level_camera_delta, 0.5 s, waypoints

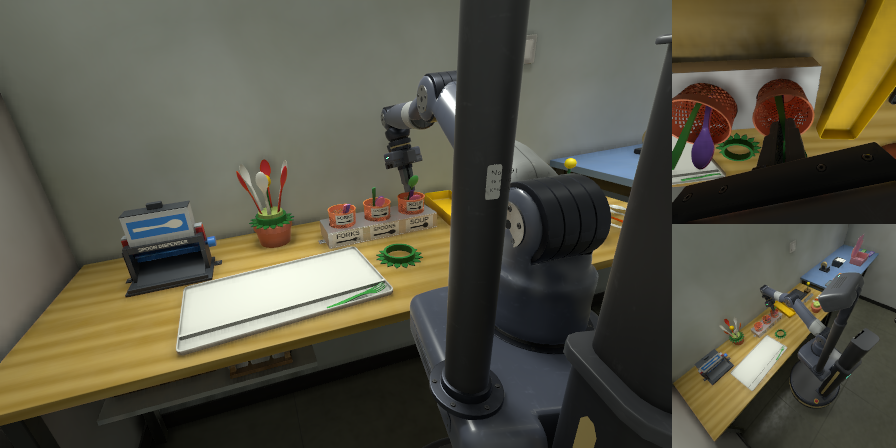R 201 345 1043, 15 95 -26, 87 0 50, 7. Base. Camera 468, -4 39 92, 100 9 0

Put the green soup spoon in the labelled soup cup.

R497530506495500496510 B500500500
